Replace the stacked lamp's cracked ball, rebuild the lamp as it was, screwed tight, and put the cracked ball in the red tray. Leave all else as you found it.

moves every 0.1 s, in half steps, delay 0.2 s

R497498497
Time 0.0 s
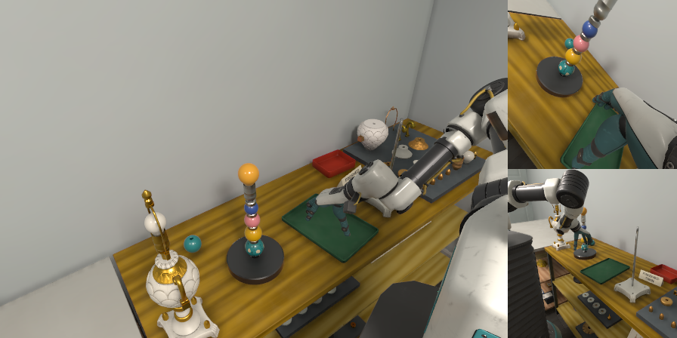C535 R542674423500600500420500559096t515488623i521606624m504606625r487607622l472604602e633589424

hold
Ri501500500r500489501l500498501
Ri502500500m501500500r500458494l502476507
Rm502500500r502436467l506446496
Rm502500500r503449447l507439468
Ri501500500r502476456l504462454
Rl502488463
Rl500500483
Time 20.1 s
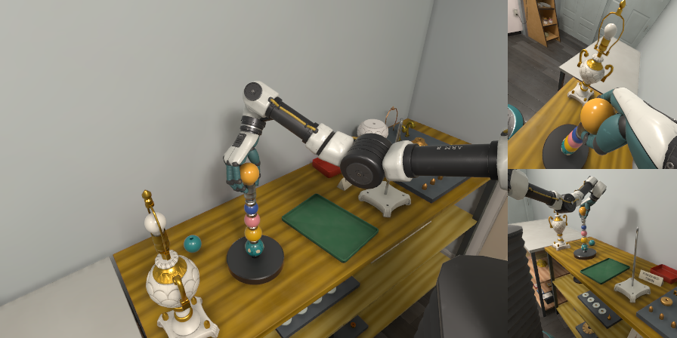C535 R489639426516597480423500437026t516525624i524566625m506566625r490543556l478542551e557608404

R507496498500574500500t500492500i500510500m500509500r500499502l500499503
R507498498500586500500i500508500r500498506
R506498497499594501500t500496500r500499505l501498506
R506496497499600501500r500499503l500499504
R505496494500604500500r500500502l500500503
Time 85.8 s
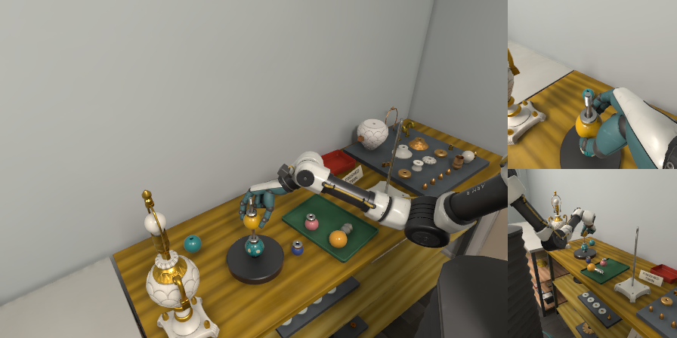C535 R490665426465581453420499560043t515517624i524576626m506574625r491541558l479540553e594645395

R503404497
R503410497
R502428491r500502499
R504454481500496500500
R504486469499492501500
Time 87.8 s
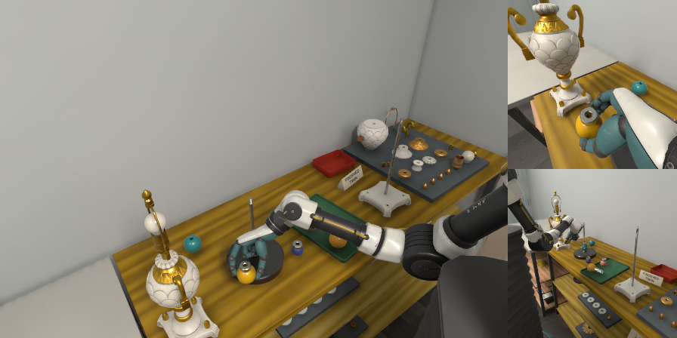C535 R484689393483580443405501530043t515517624i524575625m506574625r490543556l478542551e586650375

R493554499
R499542499
R501526499
R501512499
R501504499
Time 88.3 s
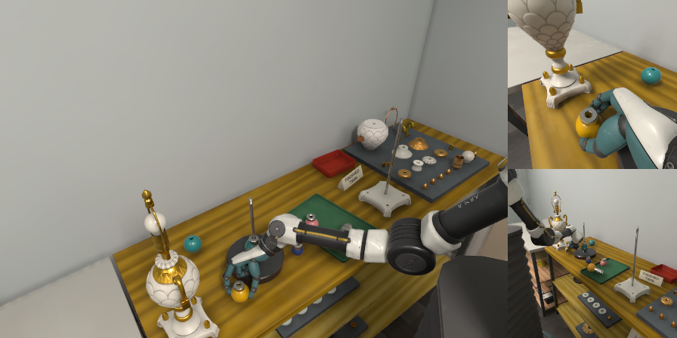C535 R479707393483580443404500529043t515517624i524575625m506574625r490543556l478542551e578647376

R501504499
hold
hold
R503500497t502520496i499489498m500490497
R503498497t501507499i500496499m500497499
R501496499t500499500i500501500m500501500l500500499
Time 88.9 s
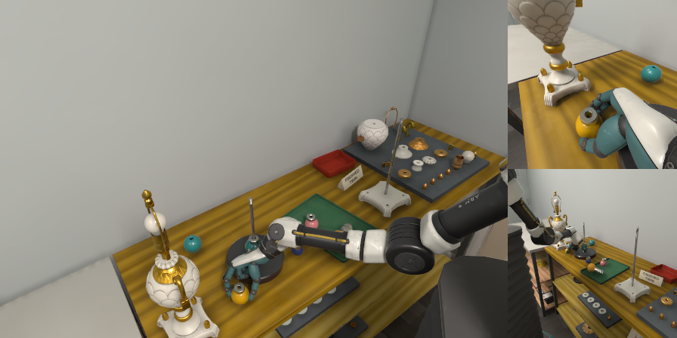C535 R479709393482581444404499529043t515517624i524575625m506574625r490543555l479541550e577646376

R501492499t500497500i500503500m500503500l500500499
R504480501499504499500t500496500i500505500m500505500l501500500
R507464507499508499500t500485500i500517500m500518500r500498504l500499503
R517442511499512501500t501484500m500518500l501498507
R530430514500516500500t500489500i500510500m500512500r500498507l500498506
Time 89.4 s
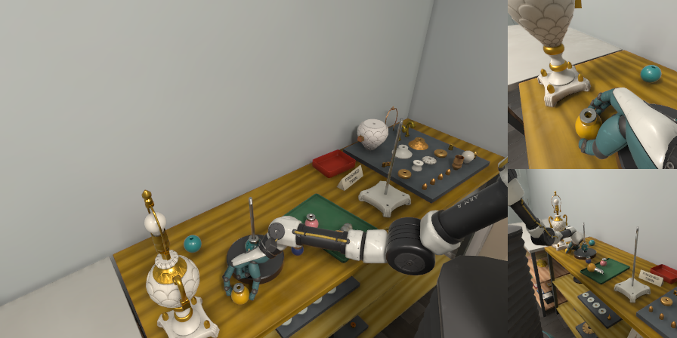C535 R479707393482581444405500530049t514513624i524579625m506577625r490543555l479541549e578647375

R553438511500514500500t500497500
R572456504500508500500r500500502l500500502
R591476499t500501500r500500502l500500502
R602486499499498501500r500500502
R604486509497496500500l500500502
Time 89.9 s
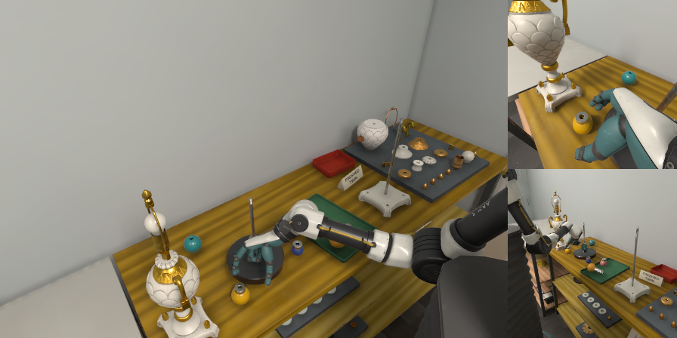C535 R490693397476581447409500541079t515500625i524593626m506594626r490541563l478539556e594654374

R596482526499494499500r500500502
R574478552500492500500l501500502
R553474576500490500500r500499501
R523472590499490499500
R495474594499490499500
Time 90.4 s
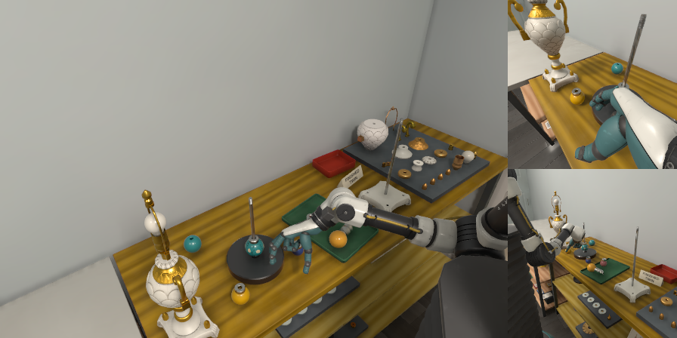C535 R516689403477581446408499538078t515500625i524593626m506593626r490541565l478539559e622653386

R462478588500492500500
R436482575
R418484563500498500500
R414490551503496500500
R425498537
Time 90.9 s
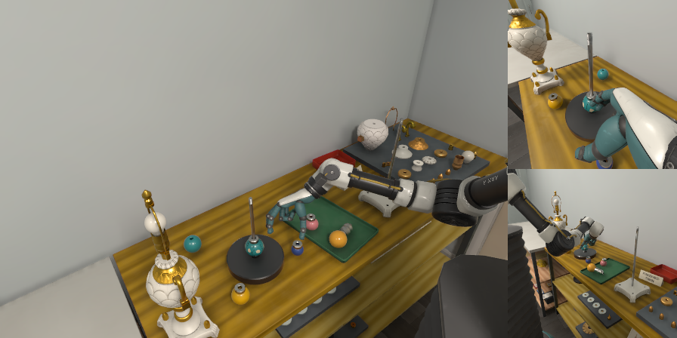C535 R511683427481580443405500531078t515500625i524593626m506593626r490540566l479539560e611642405

R441504522
R465514503500500500500
R483518489
R494514489
hold
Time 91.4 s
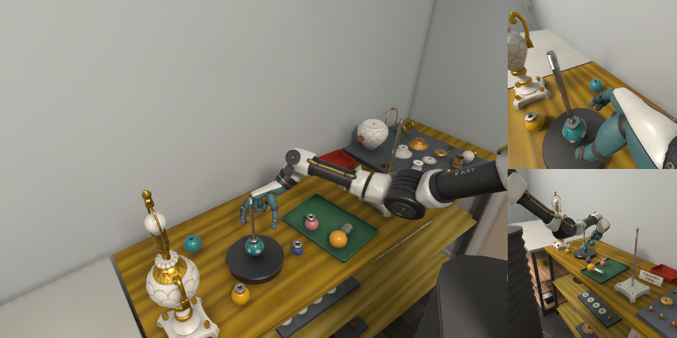C535 R493684436483580443404500529078t515500625i524593626m506593626r490540566l479539560e585634405

hold
hold
R500508489501500499500
R496522480
R493536469503500500500
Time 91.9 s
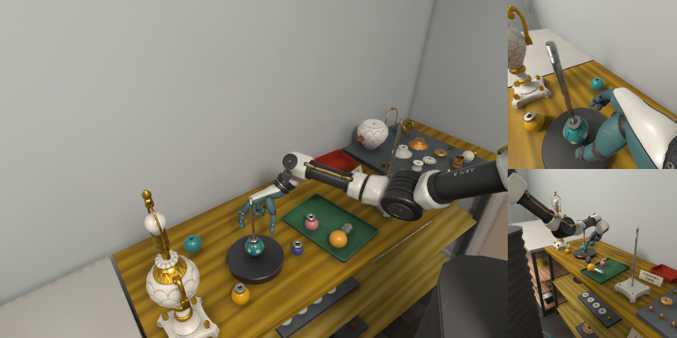C535 R492686435483580443404500529078t515500625i524593626m506593626r490540566l479539560e583635404

R492542465
R493538469
R495526476
R498512487
hold
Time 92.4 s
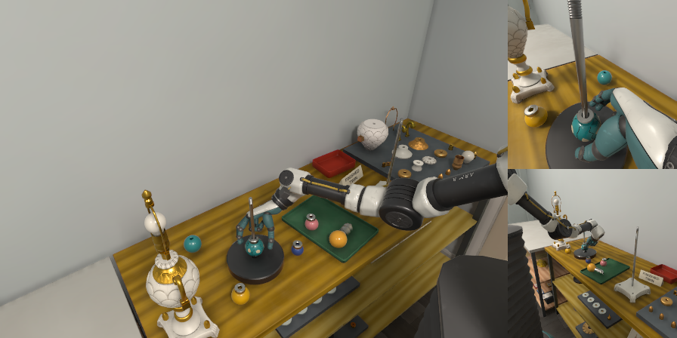C535 R490697428483581444404500529078t515500625i524593626m506593626r490540566l479539560e581637399

R501496496
hold
Rt500505500i500495500m500494500
Rt500511500i500489500m500488500
Ri500489500m500488500
Rt500510500i500489500m500488500
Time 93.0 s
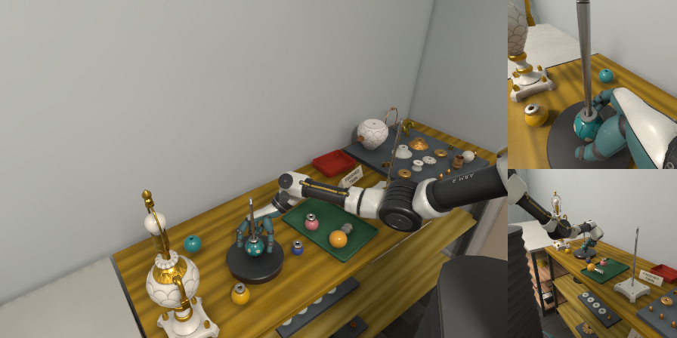C535 R490698427483581444404500529073t515503625i524590626m506590626r490540566l479539560e580637398

Rt500509500i500490500m500495500
Rt500509500i500495500m500494500
Rt501506499i499497499m500496498r500500499l500500499
Rt502516497i499492498m500491497r500500497l500500497
R503494497t502525495i498488498m500488496
R501482499t502524496r500500497l501500497
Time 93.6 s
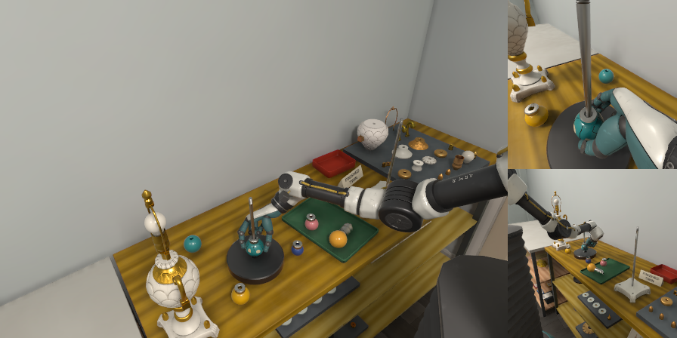C535 R490698427483581444404500529052t515512625i524579626m506579626r490540566l479539560e580637398

R501466499t502526495i499485498m500485497r500500497l501501497
R503444497
R501422499r500500497l500500498
R501406499r500500497l500500498
R501400499
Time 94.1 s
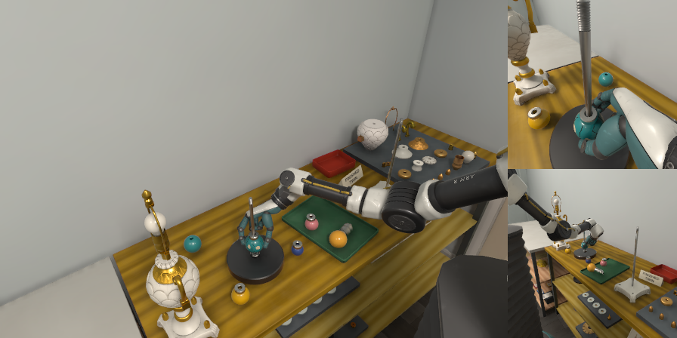C535 R490692427483581444404500529049t515513624i524578625m506577625r491540561l479540555e583639398

R503402497t502527495i498486498r499501498l500501498
R503400497
R503400497
R501400499r500501499l500501499
R501402499
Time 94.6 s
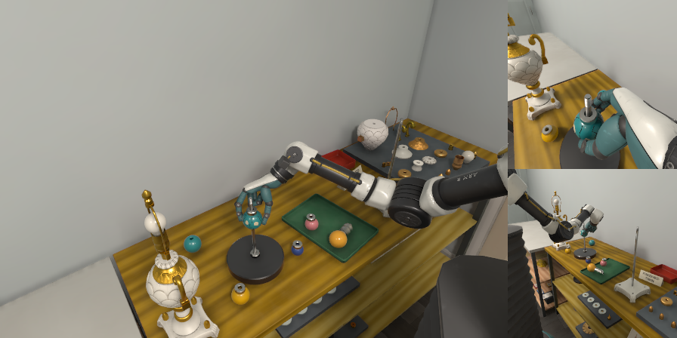C535 R490667427483581444404500529049t515514624i524578625m506577626r490540558l479541552e587638402

R501402499
R501410499r500502499
R504426501500502500500
R509456508500506500500
R512486517500508500500
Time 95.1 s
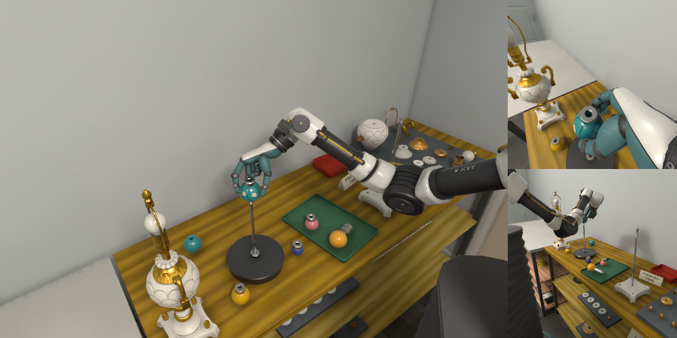C535 R490640427483581444404500529049t515513624i524578625m506577626r490542556l478542551e585631408

R517518529500514500500
R521544539499520501500
R527564544499522501500
R530576550500524500500
R529584548500524500500
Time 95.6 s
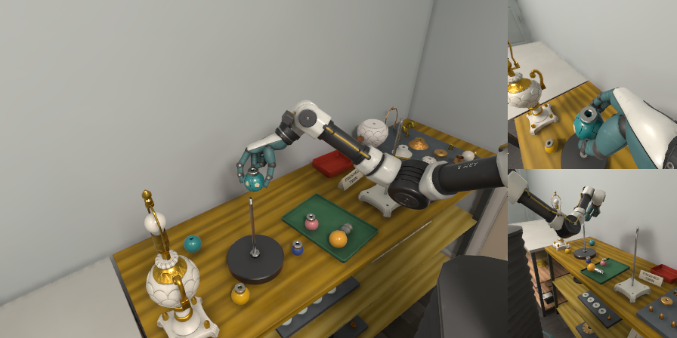C535 R494644435476581447409500542049t515513624i524578625m506577626r490543556l478542551e594633411

R527586544500524500500
R524588539500522500500
R521592533500518500500
R520594532501518499500
R521592533503518500500
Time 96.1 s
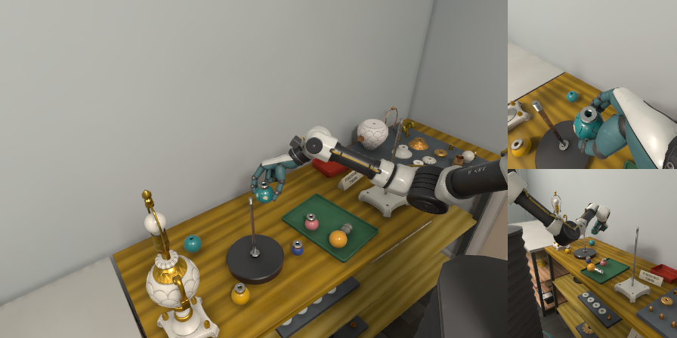C535 R500666448466581452419500559049t515513624i524578625m506577626r490543556l478542551e602637410

R520592532501516501500
R518592528500516500500
R512582519500512500500
R507570510501506501500
R504556504503504500500
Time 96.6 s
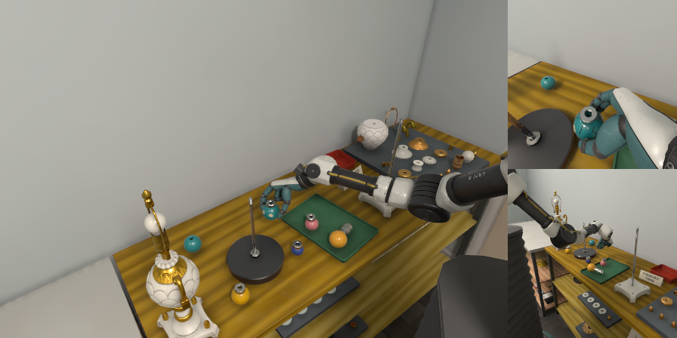C535 R505693457459581458429501570049t515513624i524578625m506577626r490543556l478542551e600640406

R503540500
R501522499
R503512497
hold
R501498496
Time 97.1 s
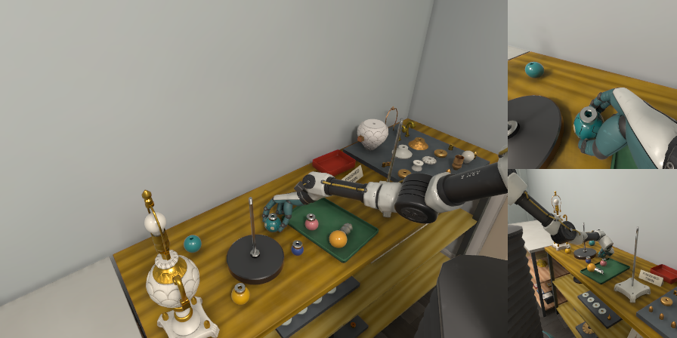C535 R505708459457581460431500573049t515513624i524578625m506577626r490543556l478542551e592638405

hold
hold
Rt501520497i499489499m500490497
R501496496t500507499i499496499m500496499
R501494496t500499500i500501500m500501500
R501492496t500497500i500503500m500503500
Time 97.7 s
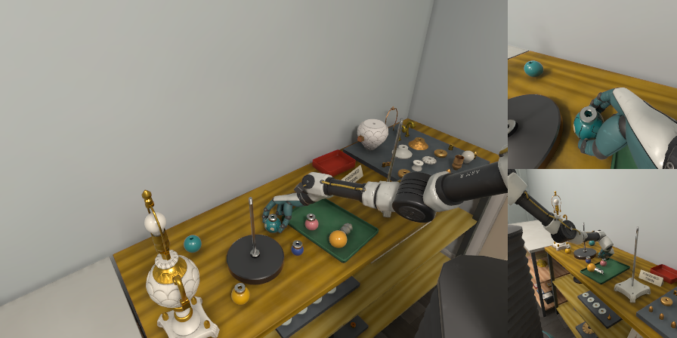C535 R505708459457581460431500573050t515513624i524578626m506577626r490543556l478542551e591637405

R501480496501500499500t500496500i500505500m500505500
R501470496504500496500t500492500i500510500m500511500r500500503l500499501
R500468494512500487500i499507500m500509500r500499504l501498505
R498472493520500478500t500497500m500505500r500498507l500499504
R494474492527500471500t500501500l500499503
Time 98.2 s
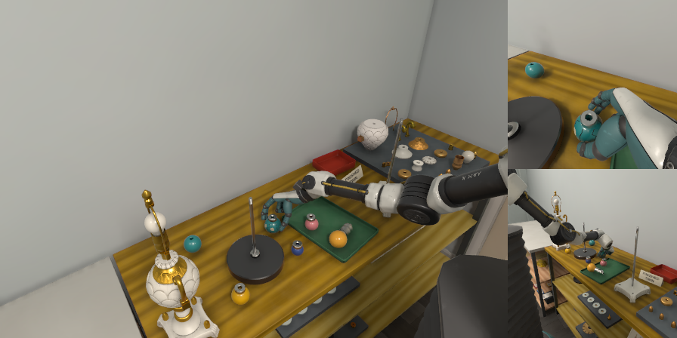C535 R505705459460583462431500573065t515506624i524587626m506586626r490543557l478541552e593639404

R494478492534500463500r500500503l500500502
R494480492535500462500i500499500r500500502
R494480492534500463500r500500502l500500502
R494484495527500471500
R496488496519500479500l500500502
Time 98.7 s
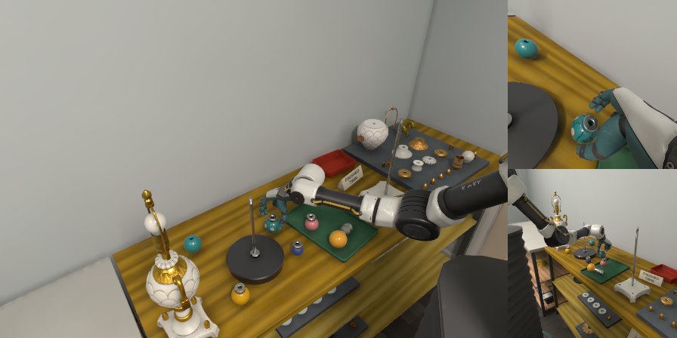C535 R505700459488598488432500573068t515505624i523588626m506588626r490541564l478540557e590643396

R500492497510498490500r500499501
Rl501500501
hold
hold
Rt500506500i500495500m500494500
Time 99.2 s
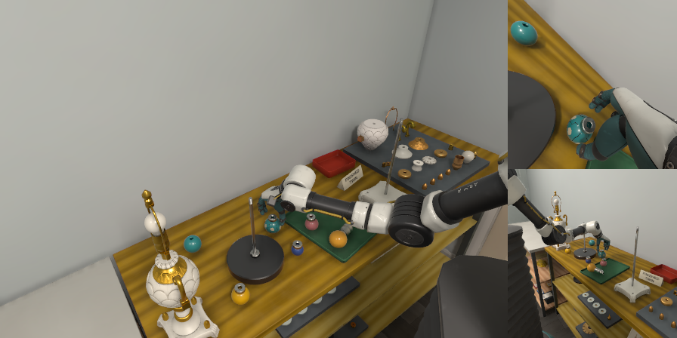C535 R505698459500600500431501573067t515505624i523587626m506588626r490540566l478540559e584643391

Rt500512500i500489500m500488500
Rt500512500i500489500m500488500
Rt500511500i500488500m500487500
Rt500510500i500488500m500487500
Rt500509500i500487500m500487500
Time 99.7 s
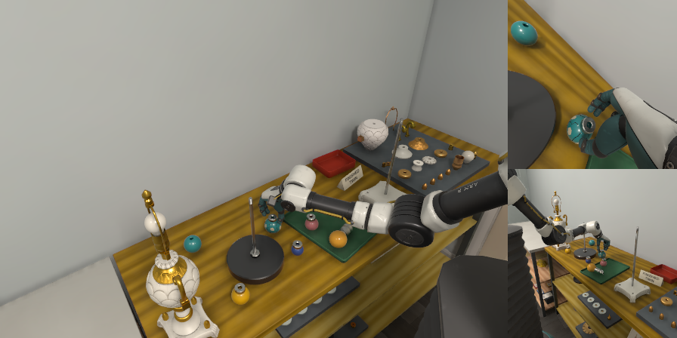C535 R505698459500600500431500573045t515516625i523577626m506577626r490540566l479540559e584643391

Rt500510500m500494500
Rt500510500i500494500m500494500
Rt500502499i500498499m500497499
Rt501506497i499495498m500495497r500500498l500500499
Rt502511496i499493497m499493496r500500497l500500497
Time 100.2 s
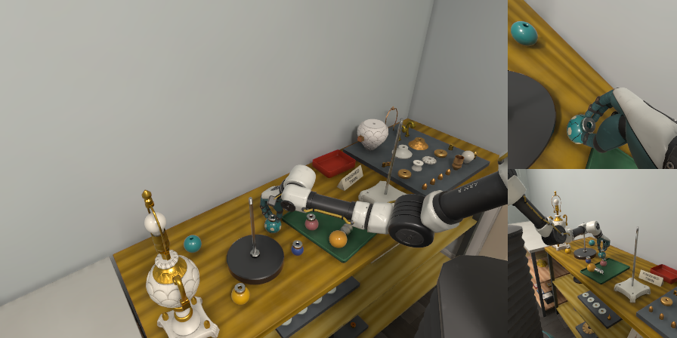C535 R505698459500600500431500572024t515526625i524565626m507565627r490540566l479540559e584643391

Ri499494498
R501494496t501513497m500495498r500500497
R501480496r500500497l501501498
R503464497m500495499l501501498
R510442504r500500497l501501498
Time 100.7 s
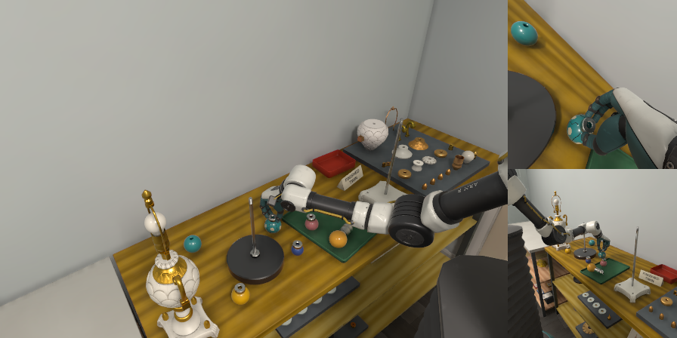C535 R505698458500600499431501573023t515525624i524564625m506563625r490540562l479540556e584643391

R522430512l500500498
R544430527r500501497l500500498
R564436537
R572440542500500500500l500501498
R570444543r499501499
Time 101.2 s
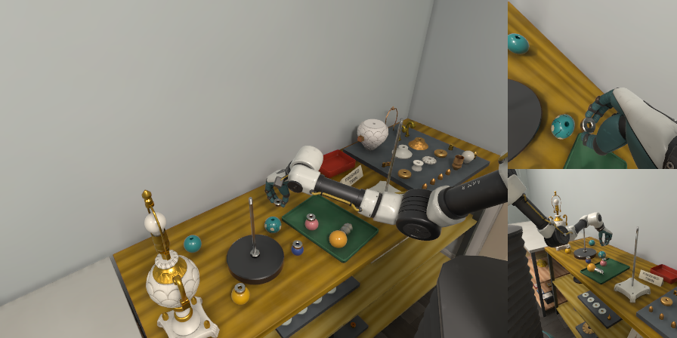C535 R511683463500600500431500573023t515525624i524564625m506563625r491540558l479541553e591643396

R552458532
R533472517
R516484506r500501499
R504492501
hold
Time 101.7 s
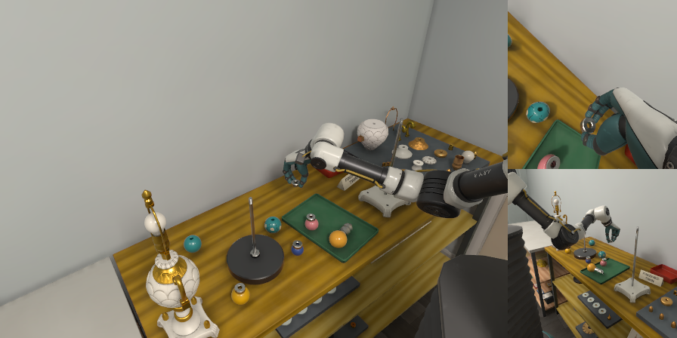C535 R525672472500600500431500573023t515525624i524564625m506563625r490541557l478542551e607639408

hold
hold
B500500501
B504500509
B510501523
B517501538
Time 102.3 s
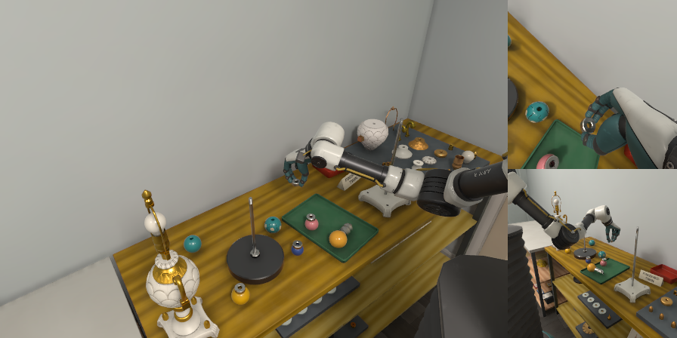C535 R524672472500600500430500572023t515525624i524564625m506563625r490542556l478542551e606638409

B522502552
B526502562
B529503568
B530503569
B528503564
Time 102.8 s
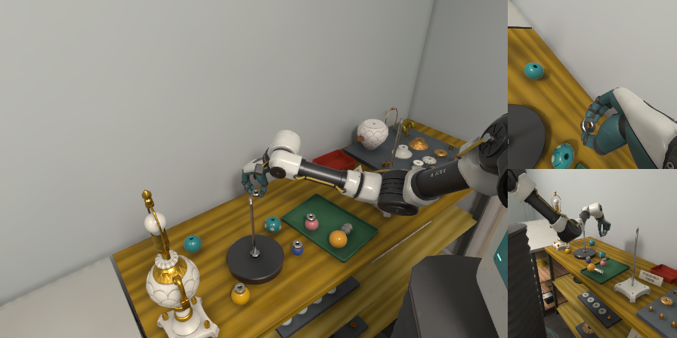C535 R486672458500600500419500559023t515525624i524564625m506563625r490542556l478542551e582638411

B525502558
B520502547
B514501533
B507501518
hold
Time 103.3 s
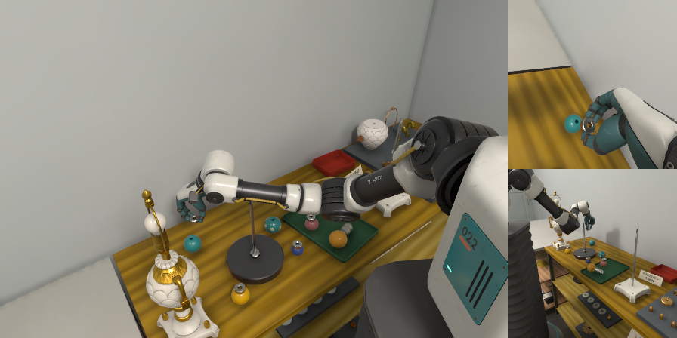C535 R442672430501600500408500539023t515525624i524564625m506563625r490542556l478542551e543638405

hold
hold
hold
hold
hold
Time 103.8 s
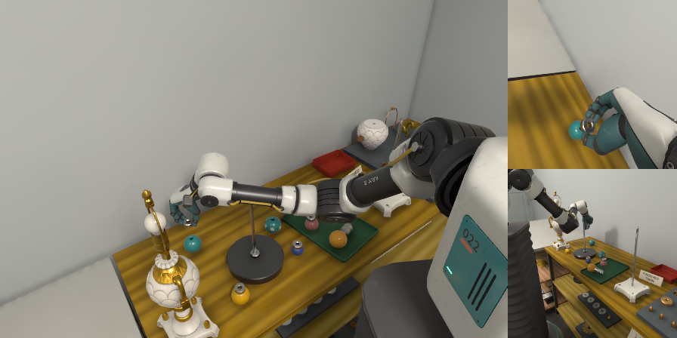C535 R442672429500600500408500538023t515525624i524564625m506563625r490542556l478542551e542638405

hold
hold
R503496500
R499504504500504500500t500512498i499494499r500501499
R495514512500510500500
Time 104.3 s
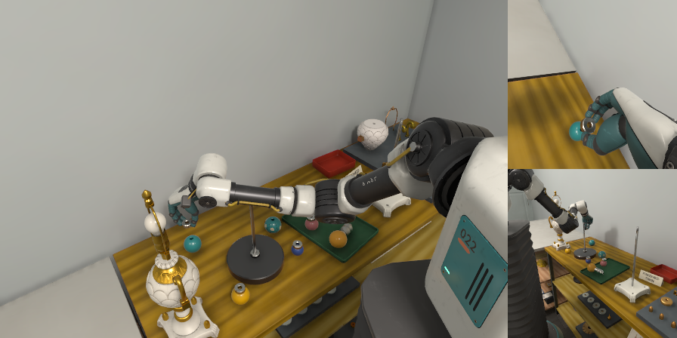C535 R441672429500600500408500538023t515525624i524564625m506563625r490542556l478542551e542638405

R490530526500520500500
R484542537501526501500
R483552536501526501500
R487556529501522501500
R494546516501514501500
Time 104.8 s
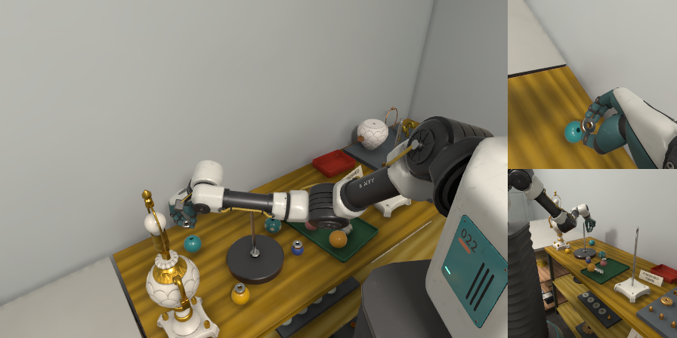C535 R438680436500600500415500552023t515525624i524564626m506563626r490543556l478542551e537639401

R499530504
R501512501
hold
hold
R507508501
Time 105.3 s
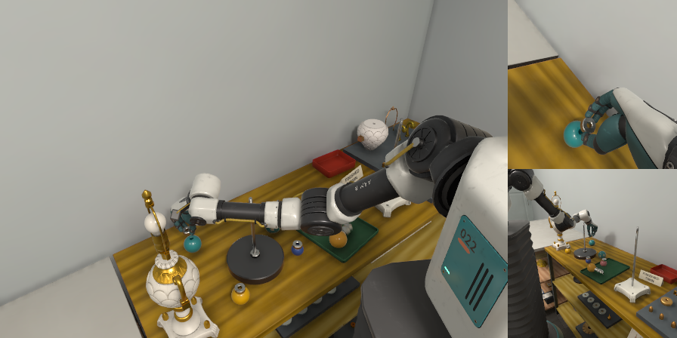C535 R437690440500600500419500559023t515525624i524564626m506563626r490543556l478542551e532639397

R513520504
R511524502
R506522500
R503516497
R501510499
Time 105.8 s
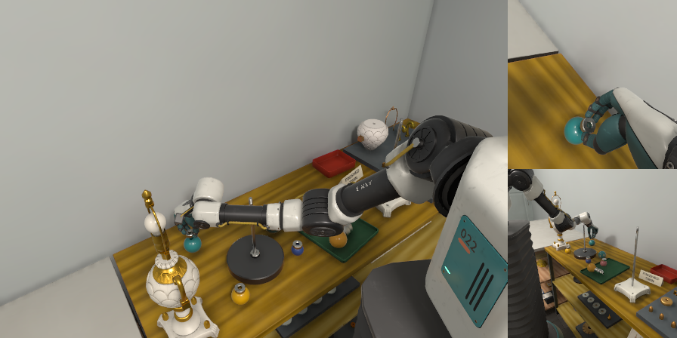C535 R438695440500600500419500559023t515525624i524564626m506563626r490543556l478542551e533639396

R501504499
R501500499
R503500500
hold
hold
